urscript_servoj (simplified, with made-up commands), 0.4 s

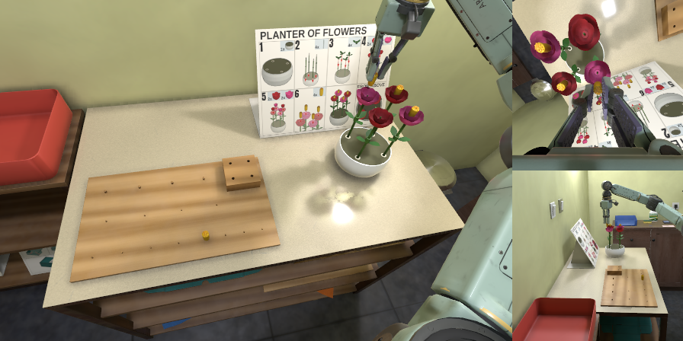R joints 37 111 -77 65 -76 110 -146, 814 -24 276, 0 0 -100, 3 100 0, 13. Torso joints 616. Base. Camera 229 197 629, 59 3 -81, 13 -99 6
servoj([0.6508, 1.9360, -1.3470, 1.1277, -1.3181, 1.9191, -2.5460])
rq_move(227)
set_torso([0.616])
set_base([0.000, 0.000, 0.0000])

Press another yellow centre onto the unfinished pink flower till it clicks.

servoj([0.6988, 1.9257, -1.3325, 1.2227, -1.3086, 1.9009, -2.4991])
rq_move(254)
